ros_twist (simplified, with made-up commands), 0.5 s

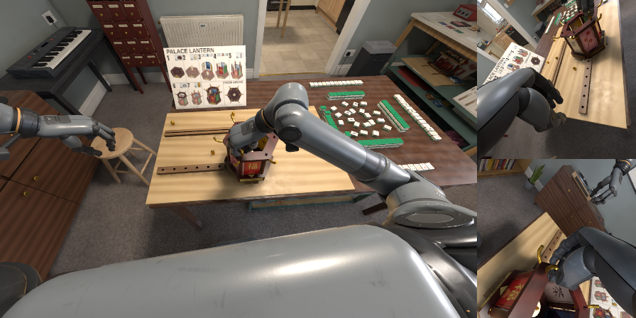R 416 -65 219, 21 -1 -98, 0 100 -1, 8, tips 17 34 123, 25 59 124, 6 58 124, -14 42 57. L 451 346 265, 1 0 -100, -57 82 -1, 17, tips 16 -30 124, 25 -63 125, 6 -64 124, -13 -40 66. Base. Head -8 58. Camera 119 -10 647, 53 -8 -84, -14 -99 0

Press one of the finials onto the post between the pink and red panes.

right_twist: {linear: {x: -0.001, y: 0.001, z: -0.009}, angular: {x: 0.00, y: 0.00, z: 0.00}}
right_gripper: {position: 0.000}
right_thumb: {thumb_x: 0.000, thumb_y: 0.006, thumb_z: -0.004}
right_index: {index_x: 0.000, index_y: 0.000, index_z: 0.000}
right_middle: {middle_x: 0.000, middle_y: -0.002, middle_z: -0.002}
right_ring: {ring_x: 0.000, ring_y: 0.000, ring_z: 0.000}
left_twist: {linear: {x: 0.000, y: 0.000, z: 0.000}, angular: {x: 0.00, y: 0.00, z: 0.00}}
left_gripper: {position: 0.016}
left_thumb: {thumb_x: 0.000, thumb_y: 0.000, thumb_z: 0.000}
left_index: {index_x: 0.000, index_y: 0.000, index_z: 0.000}
left_middle: {middle_x: 0.000, middle_y: 0.000, middle_z: 0.000}
left_ring: {ring_x: 0.000, ring_y: 0.000, ring_z: 0.000}
cmd_vel: {linear: {x: 0.000, y: 0.000}, angular: {z: 0.000}}
head: {pan: 0.00, tilt: 0.00}
